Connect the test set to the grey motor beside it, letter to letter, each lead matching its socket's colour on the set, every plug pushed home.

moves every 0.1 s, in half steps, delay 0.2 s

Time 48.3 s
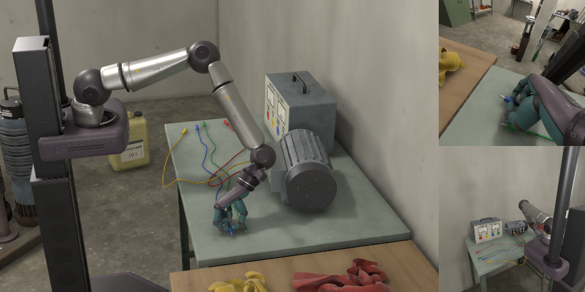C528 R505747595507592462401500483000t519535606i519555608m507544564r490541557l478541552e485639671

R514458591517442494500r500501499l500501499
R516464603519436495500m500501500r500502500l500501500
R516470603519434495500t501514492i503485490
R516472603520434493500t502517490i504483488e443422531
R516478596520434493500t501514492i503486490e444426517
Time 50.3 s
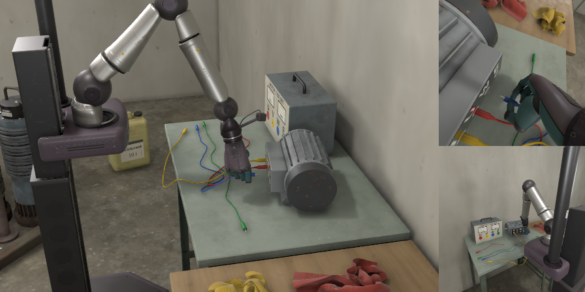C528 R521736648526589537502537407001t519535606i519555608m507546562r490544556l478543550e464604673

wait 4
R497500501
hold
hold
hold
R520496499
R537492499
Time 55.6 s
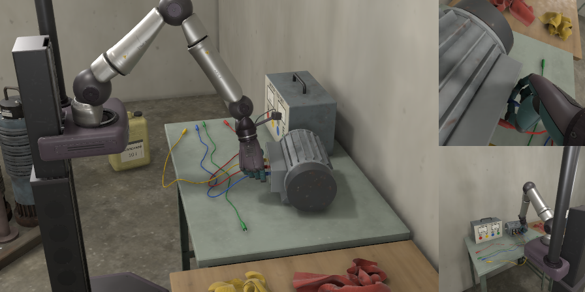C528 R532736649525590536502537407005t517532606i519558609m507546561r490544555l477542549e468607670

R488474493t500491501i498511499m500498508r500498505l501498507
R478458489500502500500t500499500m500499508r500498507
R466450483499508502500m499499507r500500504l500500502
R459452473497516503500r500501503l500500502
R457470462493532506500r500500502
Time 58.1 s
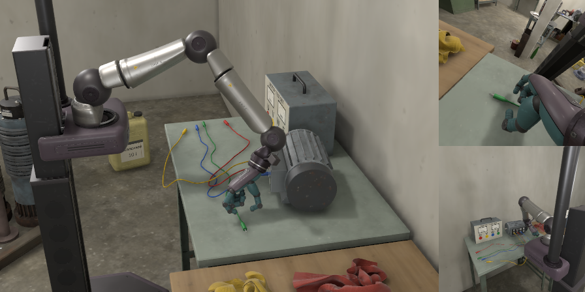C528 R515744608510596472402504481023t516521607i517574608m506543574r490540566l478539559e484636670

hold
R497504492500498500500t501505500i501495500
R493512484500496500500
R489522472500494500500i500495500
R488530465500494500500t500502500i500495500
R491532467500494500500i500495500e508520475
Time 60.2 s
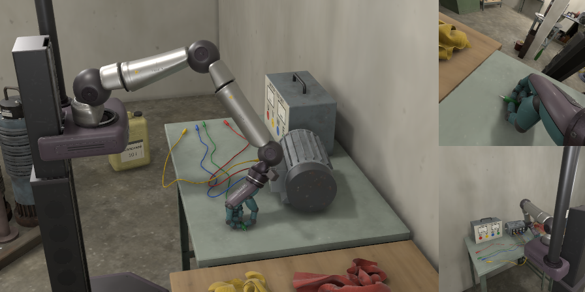C528 R514752601510596472403504476000t518535605i519554607m506544570r490540563l479539556e487642665

Ri506476481m500500497r500500497l500500498
R497500501
R497496501m500500497r500501498l500501498
R497482503501498498500
R499466504503496499500t504523484m500501497r499501498
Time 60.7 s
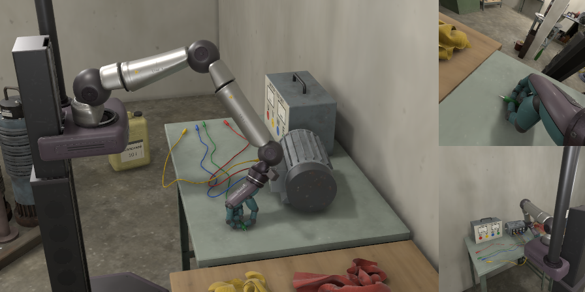C528 R514752601510596473403504476000t517535606i519555608m506544566r490540558l479540553e486641665

R497452507503488497500t503520488i505479485l500501499
R497448514505480498500t502516491i504483489m500501497r500501498l500501498
R497452525508466495500t502511494i503487492r500501498
R497460535513454494500l500501499
R497470542516444493500m500500501r499502500l500501500
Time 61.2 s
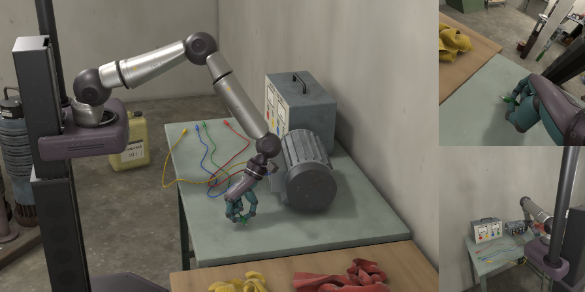C528 R514745603514596476405506469000t517535606i519555608m506545562r490542556l478541550e483632669

R495478545516438493500t501513492i503486490
R497482546516436493500t502516490i504484488l500500501
R497484546516436491500t502519489i504481486
R498484549516436491500t502516491i504484489
R496484550516436491500t502512494i503487492
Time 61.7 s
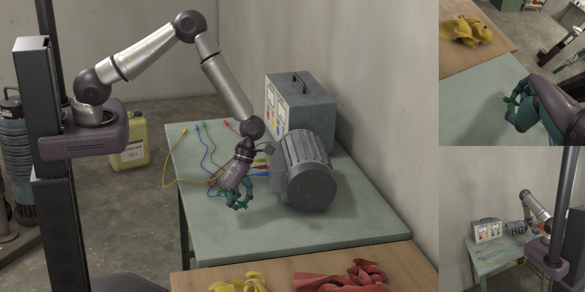C528 R514739613525597495427516434000t518535606i519554608m506545562r489543556l478542550e475617673

R495482556516434491500t502512494e458442475
R495482558516436491500
R497484563516436491500
R498486561516438491500
R506490556514446491500
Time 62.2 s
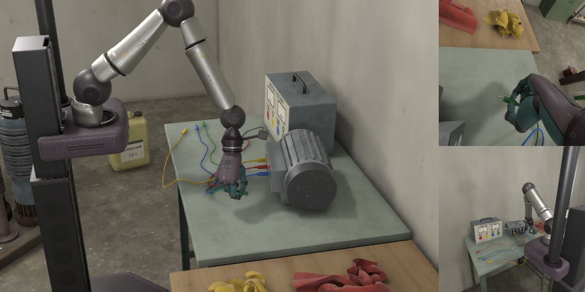C528 R514736625528594520467529410000t518534606i519554608m506545562r489543556l478542551e466605668

R512494546512456492500
R522502532508470495500
R526508521505480498500
R524510509
R518508503
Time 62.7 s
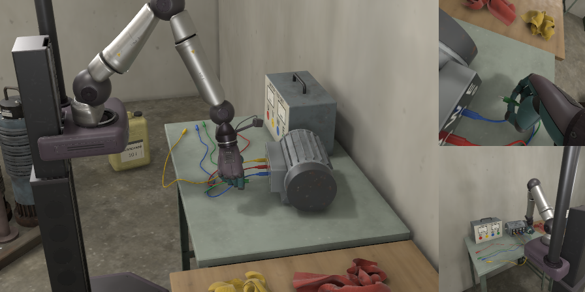C528 R515734636523591536499537407000t518534606i519554608m506545562r489543556l478542551e463601663

R509504499
hold
hold
hold
R513498501
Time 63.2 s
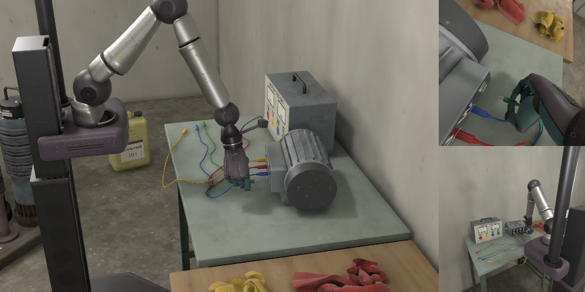C528 R519736637522590538503538408000t518534606i519554608m506545562r489543556l478542551e465603661

R528498500500502500500
R539498500
R537500499500502500500
R530498501
R522498500
R517498500
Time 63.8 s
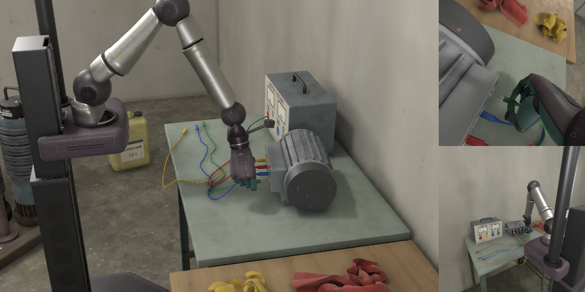C528 R525736637522590538502538408000t518534606i519554608m506545562r489543556l478542551e467605660

R513500499
hold
hold
Rt502514492i504484489
Rt502517490i504482487
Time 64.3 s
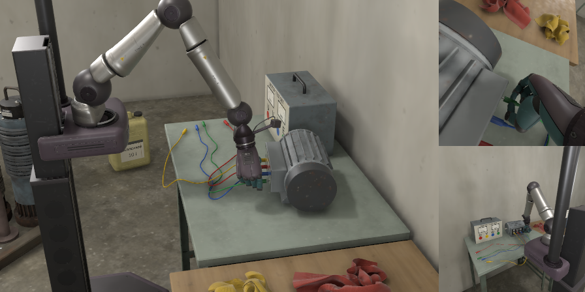C528 R529736637522590537502538408000t517534606i519554608m506545562r489543556l478542551e468606660

Rt503520488i505480485
Rt503522486i505478482
R502498501t504525483i506476479
R506498502
R509498504
R512498502
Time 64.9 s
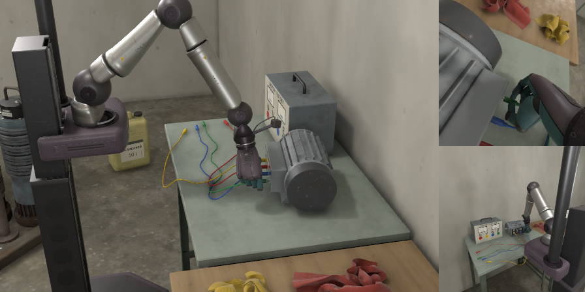C528 R529736637522590537502538408000t517535606i519554608m506545562r489543556l478542551e468606660

R516498502499500497500
R519498501
R519498501
R523496502501500498500
R526496504
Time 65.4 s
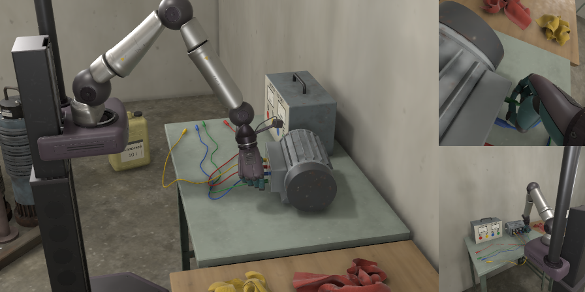C528 R530736637522590537501538407000t515536606i519555608m506545562r489543556l478542551e469607661

R529496503
R533496504
R500500500500500500500
R497498501
R497498501500498500500
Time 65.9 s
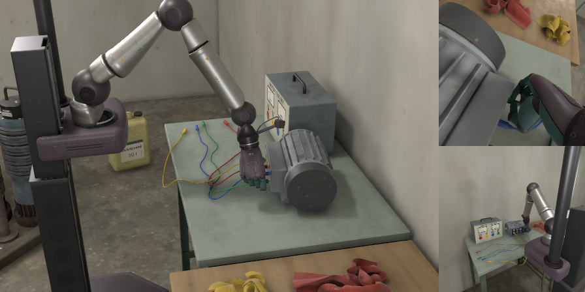C528 R531736637522590537500538407000t512536605i519555608m506545562r489543556l478542551e469608661

hold
hold
hold
R499498502501498498500
R497496503
hold
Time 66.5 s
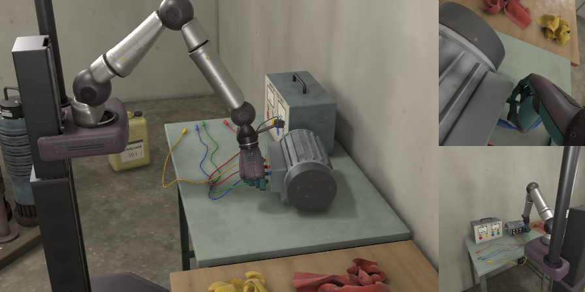C528 R531736638522590537501538407000t513536605i519555608m506545562r489543556l478542551e469607661

hold
R497498501
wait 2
R499498502
R500496504
R505496504
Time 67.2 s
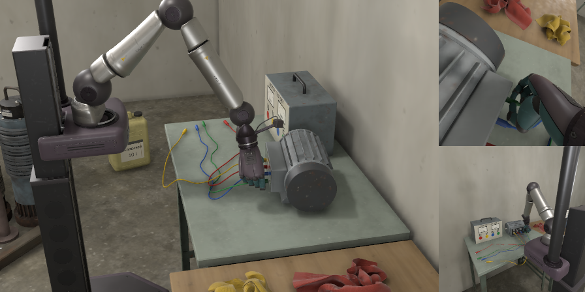C528 R531736638523590537501538408000t514536605i519555608m506545562r489543556l478542551e468607661

R507494505
R511494504
R512496507
R515500506
R516502504
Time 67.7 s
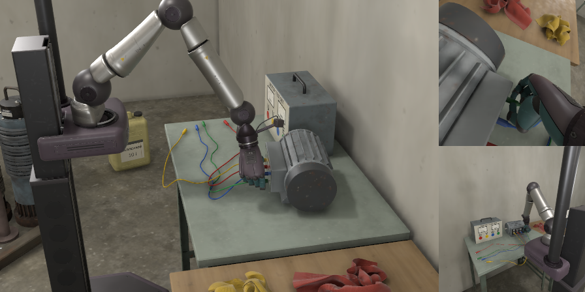C528 R531736638522590537501538408000t514536605i519555608m506545562r489543556l478542551e468607661

R517500500
R519496501
R521494502
R523492502
R526492506
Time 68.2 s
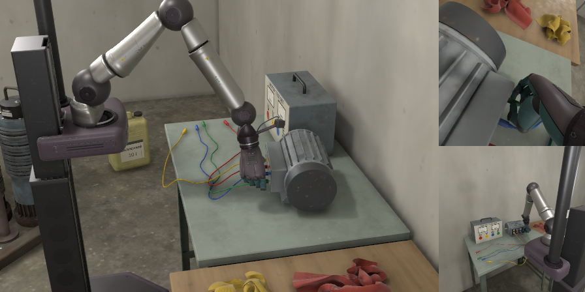C528 R531736638522590537501538408000t513536605i519555608m506545562r489543556l478542551e469608661

R528494506
R529496507
R532498506
R502502501500500500500
R499502502501498498500
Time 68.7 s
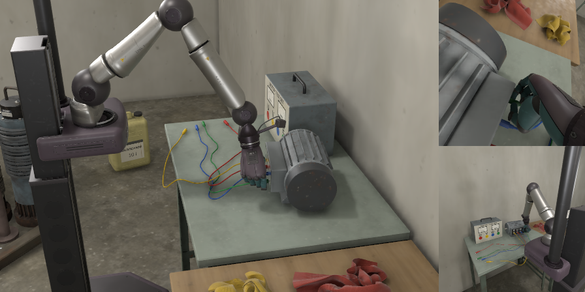C528 R532736638522590537500538408000t511537605i519555608m506545562r489543556l478542551e469608661

hold
R503500503500498500500
hold
hold
R500502504501498498500
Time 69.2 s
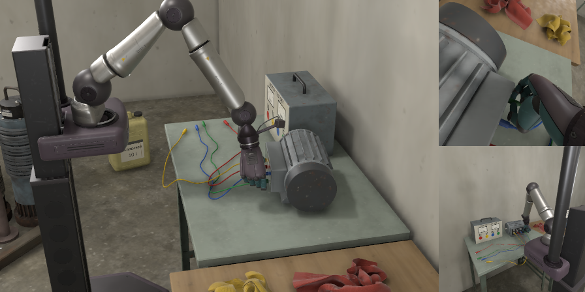C528 R532736638522590537501538408000t513536605i519555608m506545562r489543556l478542551e469608661

R499502504
hold
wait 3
R500500504
R502500505
R507502505
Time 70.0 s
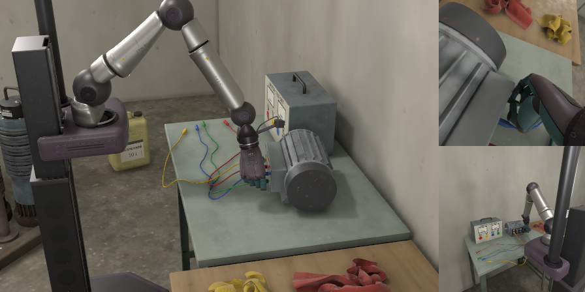C528 R531736638523590538501538408000t514536605i519555608m506545562r489543556l478542551e469607661

R509502504
R512500502
R514498503
R518496505
R519498507
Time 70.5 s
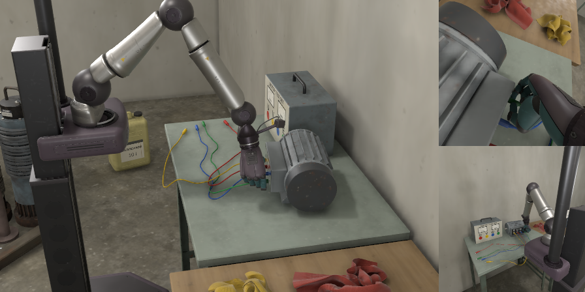C528 R532736638522590537501538408000t513536605i519555608m506545562r489543556l478542551e469608661

R521498508
R522500509
R526502506
R528502505499498497500
R531500503
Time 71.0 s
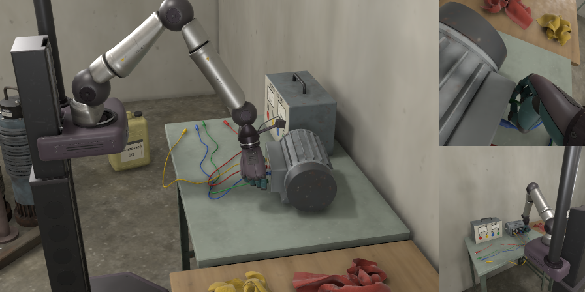C528 R532736638522590537500538408000t512537604i519555608m506545562r489543556l478542551e470608661

R533498504
R535498505
R503502499500500500500
hold
hold
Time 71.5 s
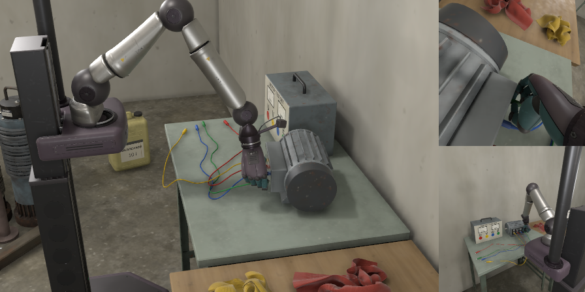C528 R533736638522590537500538407000t511537604i519555608m506545562r489543556l478542551e470609662

hold
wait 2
R500502500
R498502499
hold
R498502499
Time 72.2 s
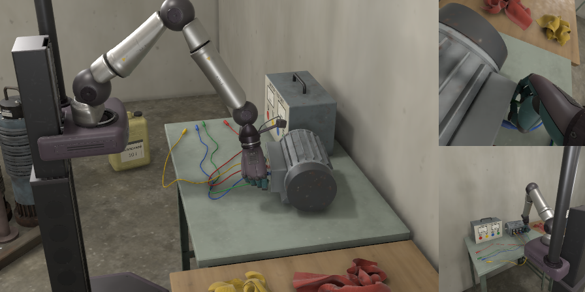C528 R532736638522590537500537407000t513536605i519555608m506545562r489543556l478542551e470608662

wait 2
Rt504513493i503486491
Rt499500500i500499500
R500504500t500498500i500502500
R501504498t500496500i500503500
R499500497t501490500i499511499m500499503r500499502l500499501
R497494497t504488502i499512499m500499506r500498506l501497503
R491484496t505491501i499508499r500499504l501498506
